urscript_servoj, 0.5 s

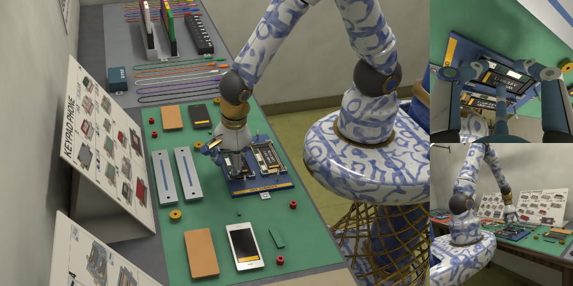R joints -8 23 -1 123 -13 35 108, 431 9 38, -1 -14 -99, 0 -99 14, 44, tips 0 -30 147, 26 15 147, -26 15 147. Torso joints 504. Base. Camera 662 822 768, -18 -77 -62, -97 23 -1
servoj([-0.1314, 0.4054, -0.0169, 2.1534, -0.2286, 0.6175, 1.8789])
rq_move(176)
set_thumb([0.000, -0.030, 0.147])
set_index([0.026, 0.015, 0.147])
set_middle([-0.026, 0.015, 0.147])
set_torso([0.504])
set_base([0.000, 0.000, 0.0000])

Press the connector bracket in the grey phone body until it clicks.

servoj([-0.1166, 0.4028, -0.0209, 2.1598, -0.2288, 0.6112, 1.8614])
set_base([0.000, 0.000, 0.0002])
